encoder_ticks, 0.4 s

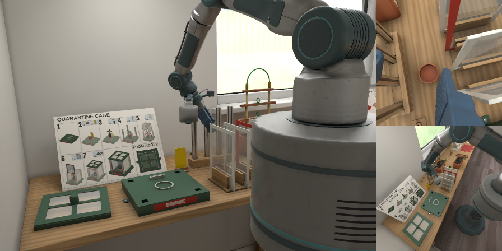R joints -33 60 82 -35 55 -26, 592 230 191, 12 -49 -86, -99 5 -16, 68. Torso joints 344. Base. Camera -646 294 477, 98 3 -21, 2 -100 -3
1668,2732,2976,1648,2673,1747,68,344,0,0,2048

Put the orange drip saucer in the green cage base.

1634,2892,2864,1550,2740,1681,68,344,0,0,2048
